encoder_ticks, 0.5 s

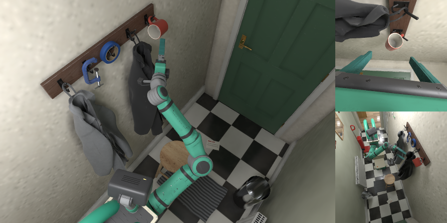R joints 19 108 -49 92 -127 62 -39, 718 350 1638, 80 60 -4, 10 -7 99, 128. Camera 81 -221 2482, 39 33 -86, 63 -77 -1
2268,3273,1492,3096,600,2750,1603,128

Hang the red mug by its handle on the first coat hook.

done
